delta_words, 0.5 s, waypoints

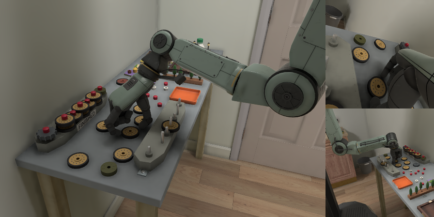R -81 450 634, 0 100 0, -87 0 -49, 35, tips 21 19 135, 20 93 136, 8 52 90, -14 48 79. Base. Camera 1198, 2 51 86, 100 -3 0

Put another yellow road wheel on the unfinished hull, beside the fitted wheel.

R down 16 tipaway 0 close 7t500505497i501495496m500500498r500500500
